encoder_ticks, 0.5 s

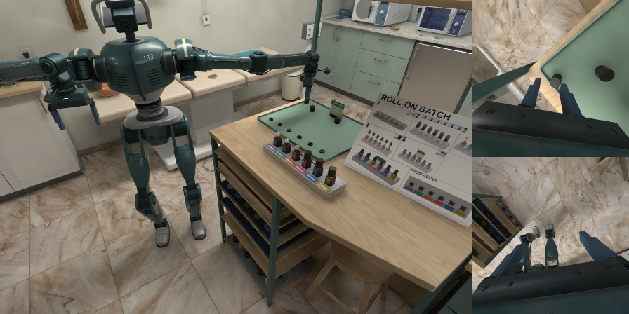R joints 112 54 -92 120 -70 97 -112, 366 -199 232, 0 0 -100, 0 -100 0, 110. L joints 79 71 105 34 80 74 -49, 28 849 69, -20 14 -97, 80 -55 -24, 38. Torso joints 444. Base. Camera 1310 172 685, -79 16 -60, 22 97 -4
3325,2657,1007,3414,1249,3156,769,110,2942,2853,3237,2439,2953,2893,1495,38,444,0,0,2048

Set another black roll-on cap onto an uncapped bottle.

3325,2658,1007,3414,1249,3156,769,110,2883,2842,3333,2442,2930,2852,1503,38,444,0,0,2048
